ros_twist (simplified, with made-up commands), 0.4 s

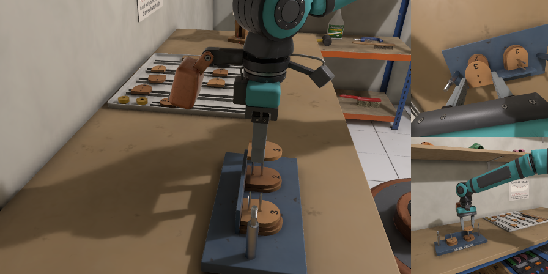R 601 402 895, 0 0 -100, -3 100 0, 53. Camera 589 957 1213, 16 -86 -48, -98 -18 1

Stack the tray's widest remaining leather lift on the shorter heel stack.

twist: {linear: {x: -0.001, y: 0.000, z: -0.020}, angular: {x: 0.00, y: 0.00, z: 0.00}}
gripper: {position: 0.044}
